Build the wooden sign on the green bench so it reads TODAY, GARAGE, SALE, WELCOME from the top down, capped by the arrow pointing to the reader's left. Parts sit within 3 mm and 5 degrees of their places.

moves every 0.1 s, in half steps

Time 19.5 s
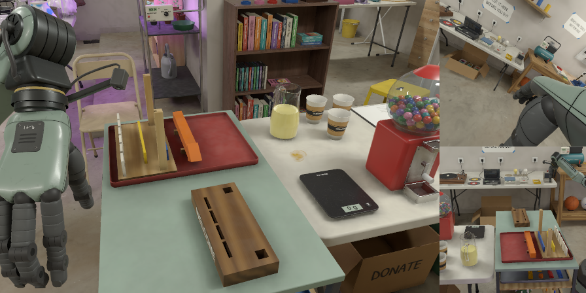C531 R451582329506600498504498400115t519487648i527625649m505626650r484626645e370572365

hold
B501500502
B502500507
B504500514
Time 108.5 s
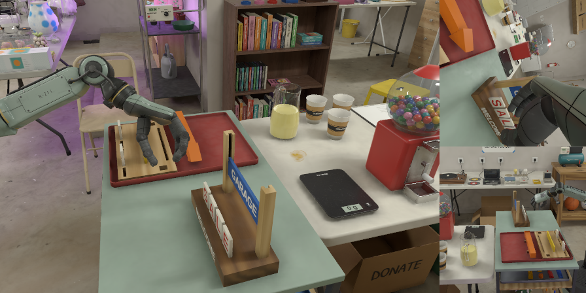C531 R467615425521580444594498533037t520528648i527584650m506584650r484585645e349588415

R418520562
R425520571500502502500
R433522579
R443522588500502502500
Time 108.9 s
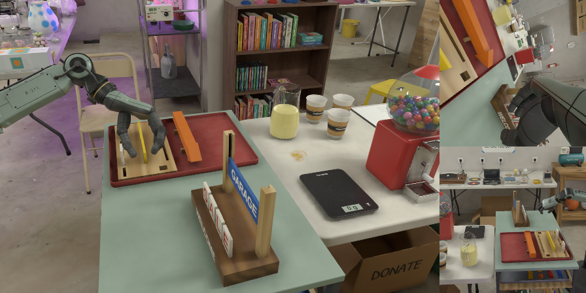C531 R448619443520580444595499532037t520528648i527584650m506584650r484585645e340588413

R452522592
R461524597500502502500
R469524599
R478524602
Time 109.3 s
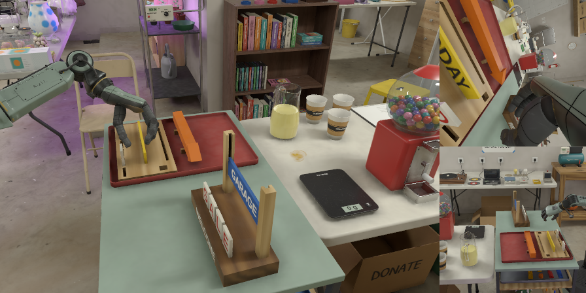C531 R440624464519580443595499531037t520528648i527584650m506584650r484585645e344588418

R482522603500502502500
R482522603
R482522603
R484522601502500502500
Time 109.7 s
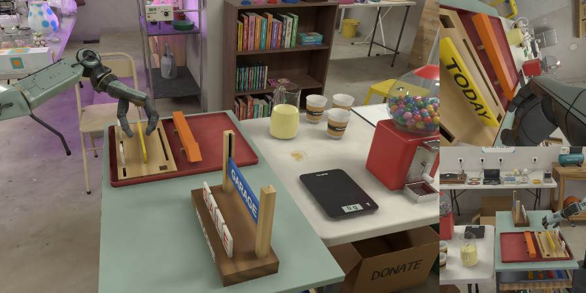C531 R436629487518580443595499530037t520528648i527584650m506584650r484585645e351585432

R485520594
R488522569502500502500
R493524542
R497516519
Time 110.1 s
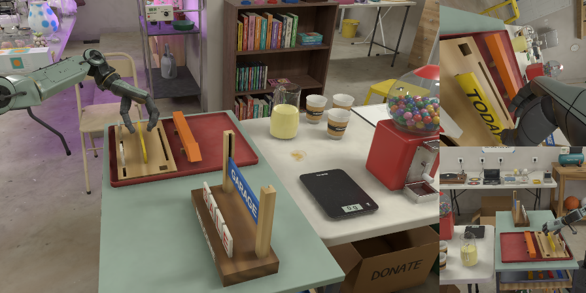C531 R434634500518580443596500529037t520528648i527584650m506584650r484585645e355581444

hold
R500500500
hold
hold
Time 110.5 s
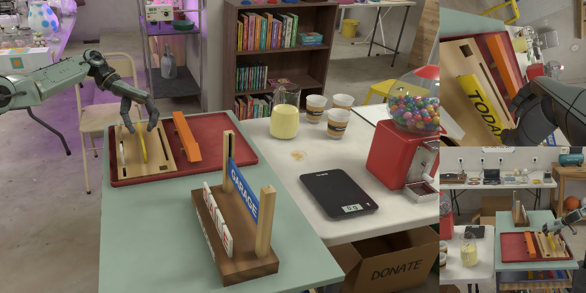C531 R434635501518581444596500530037t520528648i527584650m506584650r484585645e355581445

R500522500t500503500i500496500m499496500r500497500
R500542498t500505500i500495500m499495500r500495500
R500544498i500495500m500494500r500495500
R500538502t499504500i500495500m500494500r500495500
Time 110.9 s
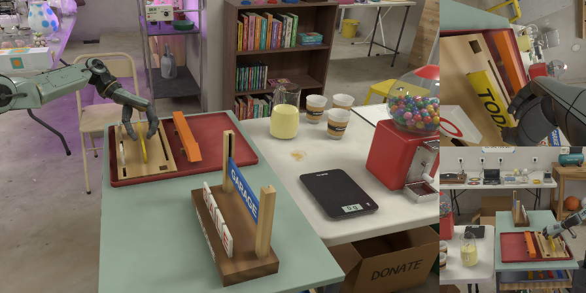C531 R434643500518581443596500529027t520532648i527579650m505578650r484580645e355581445

R500524502t499503500i500495500m500494500r500495500
Rt500503500i500495500m500494500r500495500
Rt500504500i500494500m500494500r500495500
Rt500504500i500494500m500494500r500495500
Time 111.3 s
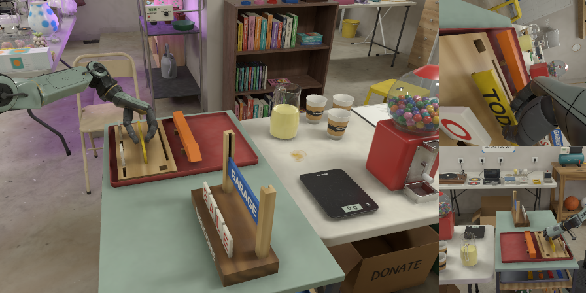C531 R434645501518581444596500530016t520536648i527572650m505571650r484574645e356580446

Rt500504500i500494500m500494500r500495500
Rt500504500i500494499m500494499r500495500
Rt500504500i500494499m500494499r500495500
Rt500504500i500495500m500496500r500495500
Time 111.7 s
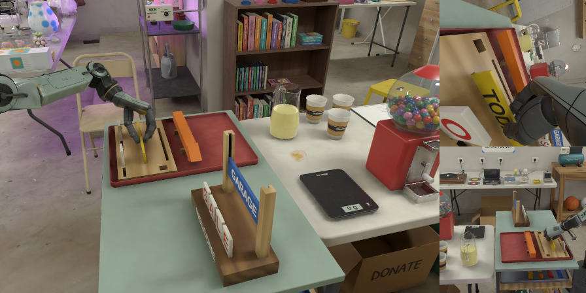C531 R434645501518581444595500530006t520540649i527565650m505564650r484567645e356580446

Rt500501500i500499500m501500500r500495500
Rt501508498i499498499m500499499r500494500
Rt501516495i499494497m500496498
Rt502520493i499490496m500494497
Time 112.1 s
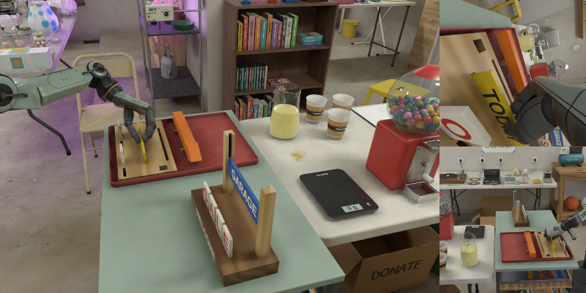C531 R434645501518581444595500530004t520542648i527565650m505565650r484562646e356580446

hold
Rt502519493i500488495m501492496r500498500
R500494500
R500488500t502518494
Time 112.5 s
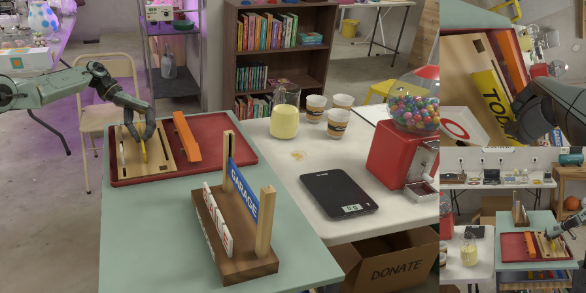C531 R434644501518581444595500530002t520543648i528564650m505565650r484559646e356580446

R500482500
R498476498
R500470500
R500470500
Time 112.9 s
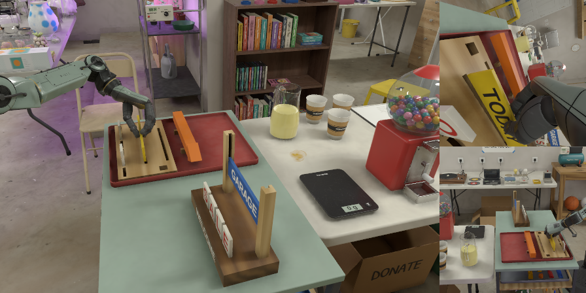C531 R434638500518581444595500530002t520543648i528564650m505564650r484559646e355581445

R500480500
hold
hold
R509482484
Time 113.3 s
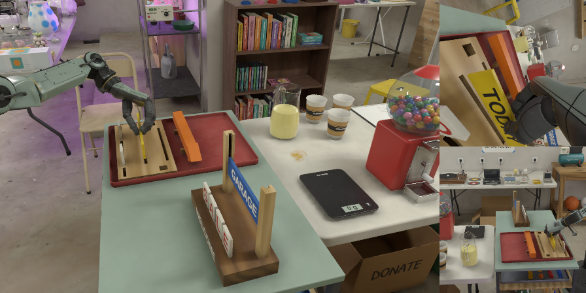C531 R434636500518581444595500530002t520543648i528564650m505564650r484559646e355581445

R520464466500500498500
R533452445501500496500
R542446429501500496500
R545444423501500496500
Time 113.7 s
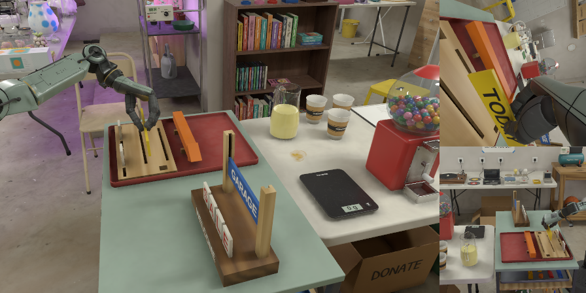C531 R442625487520581445595497530002t520543648i528564650m505564650r484559646e354584437

R545444425501500494500
R546444427499500494500
R547444424499500494500
R549444424499500494500
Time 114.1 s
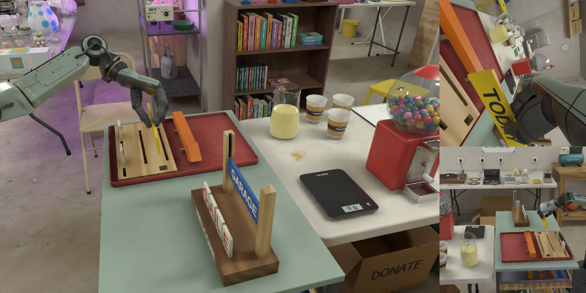C531 R453613470523581446595493530002t520543648i528564650m505564650r484559646e354585429

R551448424501500494500
R553450425
R555454425499498494500
R560456426501498494500
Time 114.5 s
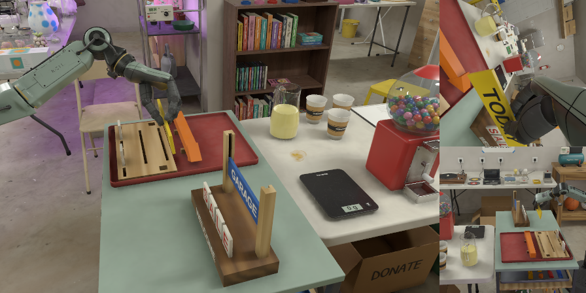C531 R465602453527580447594490531002t520543648i528564650m505564650r484559646e356586425

R562460426501500494500
R566462427501500494500
R568466429499500494500
R570470428501500494500
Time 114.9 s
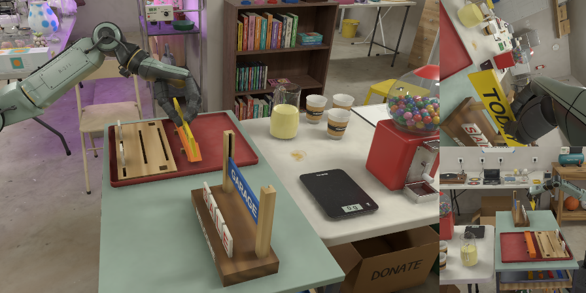C531 R480594437529580447594486531002t520543648i528564650m505564650r484559646e362584423

R571474430501498494500
R573476430501498494500
R575478431501500494500
R577480433501500494500
